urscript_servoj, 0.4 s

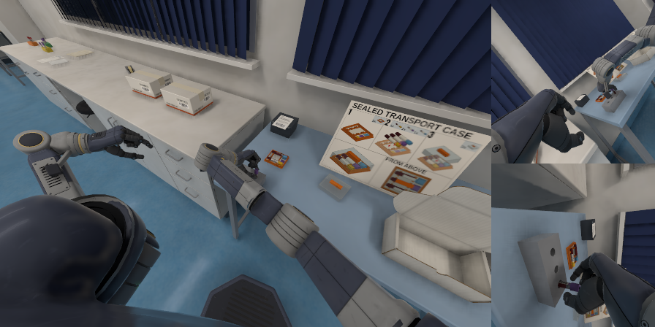R joints -47 65 -36 32 -21 -101 40, 508 136 75, 4 -67 -74, 100 7 0, 14, tips 15 26 124, 15 66 125, 6 44 74, -10 40 66, -22 39 59. L joints 87 50 -25 70 105 -110 -68, 363 491 206, 44 -45 -78, -54 56 -62, 23, tips 15 -20 124, 15 -73 125, 6 -43 74, -10 -41 66, -21 -39 60. Torso joints 587. Base. Head 20 48. Camera 107 31 596, 62 23 -75, 35 -94 0
servoj([-0.8207, 1.1284, -0.6259, 0.5664, -0.3659, -1.7692, 0.7022]) # right
rq_move(218) # right
set_thumb([0.015, 0.026, 0.124]) # right
set_index([0.015, 0.066, 0.125]) # right
set_middle([0.006, 0.044, 0.074]) # right
set_ring([-0.010, 0.040, 0.066]) # right
set_little([-0.022, 0.039, 0.059]) # right
servoj([1.5163, 0.8804, -0.4413, 1.2180, 1.8299, -1.9274, -1.1836]) # left
rq_move(194) # left
set_thumb([0.015, -0.020, 0.124]) # left
set_index([0.015, -0.073, 0.125]) # left
set_middle([0.006, -0.043, 0.074]) # left
set_ring([-0.010, -0.041, 0.066]) # left
set_little([-0.021, -0.039, 0.060]) # left
set_torso([0.587])
set_base([0.000, 0.000, 0.0000])
set_head([0.3527, 0.8458])

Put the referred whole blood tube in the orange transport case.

servoj([-0.8220, 1.1211, -0.6253, 0.5613, -0.3666, -1.7596, 0.7108]) # right
rq_move(227) # right
set_thumb([0.015, 0.030, 0.124]) # right
set_index([0.015, 0.062, 0.125]) # right
set_little([-0.022, 0.040, 0.059]) # right
rq_move(193) # left
set_middle([0.006, -0.044, 0.074]) # left
set_ring([-0.010, -0.041, 0.067]) # left
set_little([-0.021, -0.039, 0.059]) # left
